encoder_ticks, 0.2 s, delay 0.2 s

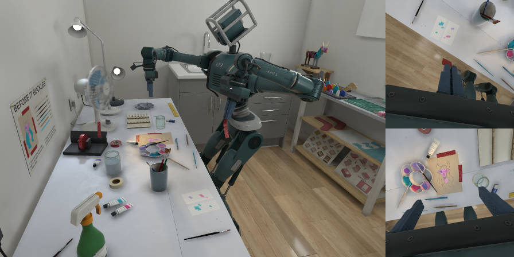R joints 98 20 -85 87 -83 98 -113, 477 -52 287, 0 0 -100, 0 -100 0, 110. L joints 83 123 -57 130 105 -96 29, 224 475 334, 24 8 -97, 32 -95 0, 1. Torso joints 369. Base. Camera 580 1309 685, -23 -88 -42, -97 24 3
3168,2279,1079,3032,1109,3165,764,110,2998,3453,1405,3533,3237,957,2379,1,369,0,0,2048

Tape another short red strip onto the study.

3168,2279,1079,3032,1109,3165,763,110,2929,3294,1419,3595,3175,1006,2552,0,369,0,0,2048
